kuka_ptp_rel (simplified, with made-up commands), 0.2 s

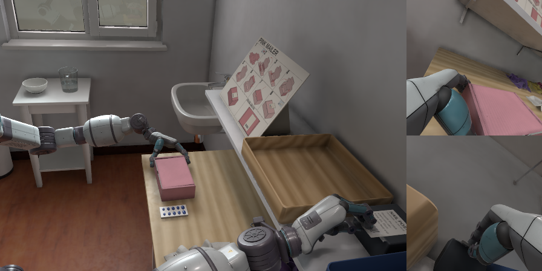R joints 110 47 -65 67 -39 -18 110, 1106 -433 1190, 94 -2 -34, 34 0 94, 0, tips 22 49 153, 30 65 155, 6 66 153. L joints 53 46 -8 87 96 -56 15, 796 353 815, 2 -85 -53, -100 -3 0, 119, tips 21 23 146, 30 -137 149, 6 -129 155. Torso joints 346. Base. Camera 580 -917 1746, 23 83 -51, 97 -22 8

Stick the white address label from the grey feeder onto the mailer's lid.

; hold
